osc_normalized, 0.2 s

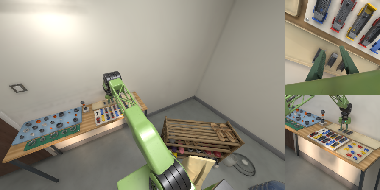R 1093 98 52, 0 0 -100, -66 75 0, 42. Base. Camera 18 156 930, 71 -36 -61, -45 -89 0

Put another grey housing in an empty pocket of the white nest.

[0.174, -0.077, 0.000, -0.007, -0.008, -0.496, 0.19, 0.000, 0.000, 0.000]
